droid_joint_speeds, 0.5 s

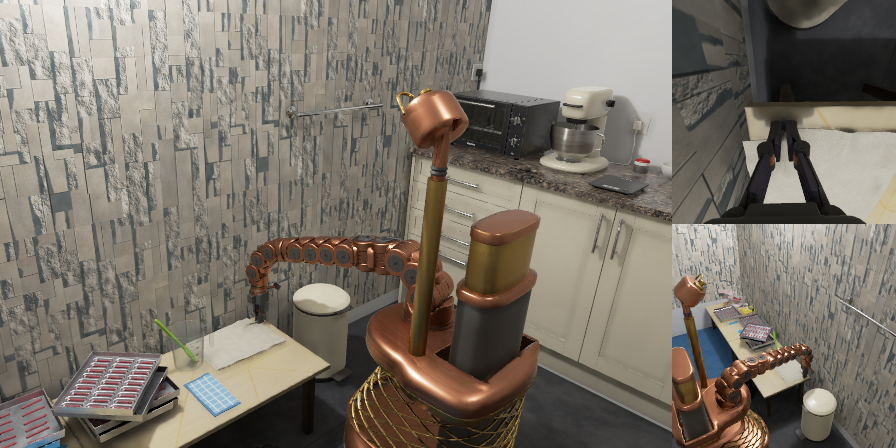R joints -10 34 -2 1 -1 25 -78, 747 159 16, -2 0 -100, -100 -4 2, 6. Torso joints 287. Camera -800 1290 1196, 66 -66 -37, -69 -72 5

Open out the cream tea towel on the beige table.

[0.01, -0.09, -0.02, 0.13, 0.02, -0.08, 0.02, 0.94, 0.000]
